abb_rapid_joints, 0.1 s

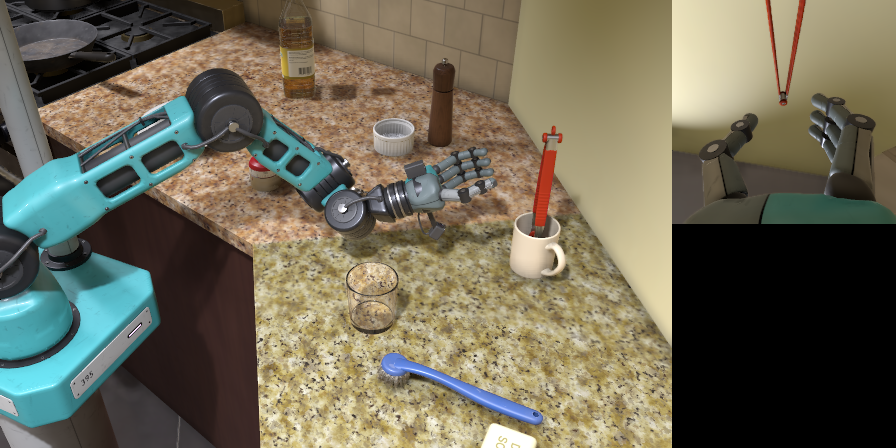R joints -48 63 84 63 -66 -44, 620 444 189, 85 41 34, -40 91 -10, 55, tips 0 -36 122, 19 34 123, 0 34 123, -19 34 123. Camera 852 -510 808, -37 71 -60, 89 45 -3
MoveAbsJ [-48.0,62.6,84.5,62.5,-66.3,-43.6], vmax, fine, tool0;
g_MoveTo 55.4;
Set_thumb [0.0,-35.8,121.6];
Set_index [19.3,34.4,123.0];
Set_middle [0.0,34.4,123.0];
Set_ring [-19.3,33.7,123.1];

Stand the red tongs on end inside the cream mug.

MoveAbsJ [-48.6,61.9,86.0,65.8,-66.2,-40.5], vmax, fine, tool0;
g_MoveTo 55.3;
Set_thumb [0.0,-36.3,121.8];
Set_index [19.3,34.6,123.1];
Set_middle [0.0,34.2,123.1];
Set_ring [-19.3,34.1,123.1];
